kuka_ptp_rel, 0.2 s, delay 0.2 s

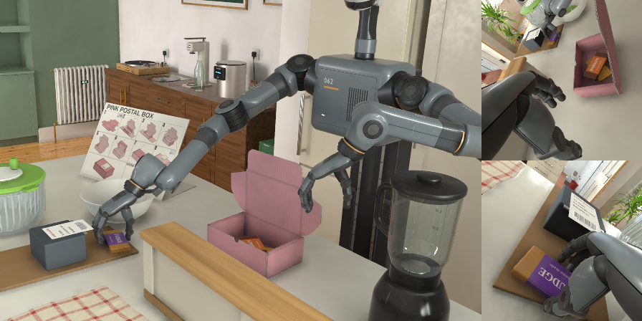R joints 57 28 -66 37 41 -37 56, 788 -269 940, 6 3 -100, 96 -27 5, 57, tips 17 10 124, 27 89 125, 6 79 125, -15 78 121. L joints 23 74 -16 121 88 -74 -13, 510 260 1151, -7 11 -99, -57 81 13, 71, tips 17 -3 123, 28 -90 125, 6 -90 125, -16 -90 121. Torso joints 813. Base. Camera 1497 1010 1644, -65 -70 -31, -74 67 4

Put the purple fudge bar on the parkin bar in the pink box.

R: PTP_REL {A1 0.01, A2 -0.01, A3 0.00, A4 -0.05, A5 0.04, A6 0.03, A7 -0.04}
R: GRIP(34.5)
R: SET_thumb({thumb_x 0.1, thumb_y 3.3, thumb_z -1.3})
R: SET_index({index_x 0.3, index_y -4.9, index_z -1.0})
R: SET_middle({middle_x 0.0, middle_y -6.8, middle_z -1.2})
R: SET_ring({ring_x 0.0, ring_y -1.6, ring_z -0.2})
L: GRIP(70.5)
